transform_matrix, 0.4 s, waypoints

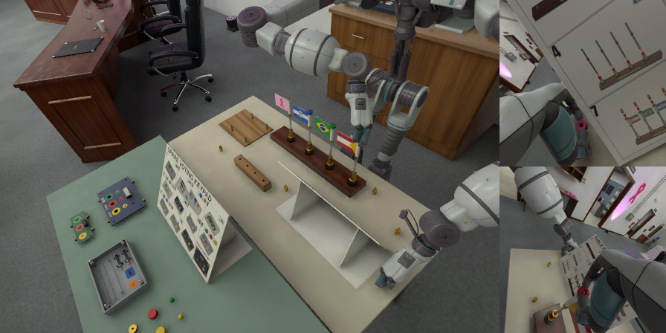R 439 183 275, 3 1 -100, 71 70 3, 9, tips 25 36 133, 26 76 135, 9 55 81. L 641 517 -1, 1 0 -100, -100 0 -1, 10, tips 25 -36 133, 26 -77 135, 9 -55 81. Base. Camera 1125 620 1017, -32 -60 -73, -79 60 -14
right matrix: -0.705 0.709 0.026 0.439 0.709 0.705 0.013 0.183 -0.009 0.027 -1.000 0.275; gripper: 0.009; thumb: 0.025 0.036 0.133; index: 0.026 0.076 0.135; middle: 0.009 0.055 0.081
left matrix: -0.002 -1.000 0.008 0.641 -1.000 0.002 -0.002 0.517 0.002 -0.008 -1.000 -0.001; gripper: 0.010; thumb: 0.025 -0.036 0.133; index: 0.026 -0.077 0.135; middle: 0.009 -0.055 0.081
base: 0.000 0.000 0.000

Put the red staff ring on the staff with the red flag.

right matrix: -0.705 0.709 0.026 0.439 0.709 0.705 0.013 0.185 -0.009 0.027 -1.000 0.261; gripper: 0.005; thumb: 0.025 0.038 0.132; index: 0.027 0.073 0.134; middle: 0.009 0.056 0.081
left matrix: -0.002 -1.000 0.008 0.641 -1.000 0.002 -0.003 0.517 0.003 -0.008 -1.000 -0.001; gripper: 0.000; thumb: 0.025 -0.040 0.132; index: 0.027 -0.073 0.134
